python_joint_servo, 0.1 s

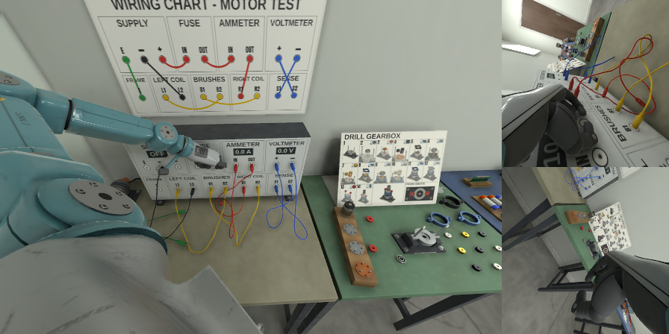R joints -8 30 25 130 52 -83 -51, 376 -371 163, 30 -26 -92, 66 75 0, 11, tips 18 28 106, 17 66 108, 6 43 74. L joints 41 108 -73 109 139 -11 -96, 367 533 185, 37 34 -87, -68 74 0, 7, tips 18 -31 106, 18 -62 107, 7 -45 63. Torso joints 406. Base. Head 46 40. Camera 97 61 632, 53 55 -65, 72 -70 0
right.servo_j([-0.141, 0.517, 0.437, 2.260, 0.914, -1.448, -0.897])
right.gripper.move(0.011)
right.move_thumb(0.018, 0.028, 0.106)
right.move_index(0.017, 0.066, 0.108)
right.move_middle(0.006, 0.043, 0.074)
left.servo_j([0.710, 1.883, -1.267, 1.911, 2.426, -0.195, -1.682])
left.gripper.move(0.007)
left.move_thumb(0.018, -0.031, 0.106)
left.move_index(0.018, -0.062, 0.107)
left.move_middle(0.007, -0.045, 0.063)
torso.move(0.406)
base.move(0.000, 0.000, 0.000)
head.move(0.798, 0.701)

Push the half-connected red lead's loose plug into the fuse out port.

right.move_thumb(0.018, 0.028, 0.107)
right.move_index(0.017, 0.066, 0.107)
right.move_middle(0.006, 0.043, 0.073)
left.servo_j([0.714, 1.883, -1.273, 1.914, 2.427, -0.193, -1.685])
left.gripper.move(0.008)
left.move_thumb(0.018, -0.032, 0.107)
left.move_index(0.017, -0.062, 0.107)
